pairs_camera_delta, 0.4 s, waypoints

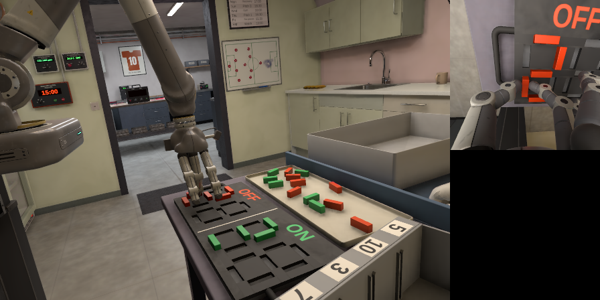R -85 108 834, 14 98 17, 36 11 -92, 12, tips 0 -18 176, 30 109 169, 0 17 178, -30 110 168. Camera 337, -11 -96 -24

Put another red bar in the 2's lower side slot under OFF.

position x=-8 y=-15 z=-10 rotation rx=+2.4 ry=-0.1 rz=+0.8 grip=+5 thumb thumb_x=+0 thumb_y=-4 thumb_z=+0 index index_x=+0 index_y=+9 index_z=-6 middle middle_x=+0 middle_y=+2 middle_z=+0 ring ring_x=+0 ring_y=+9 ring_z=-6
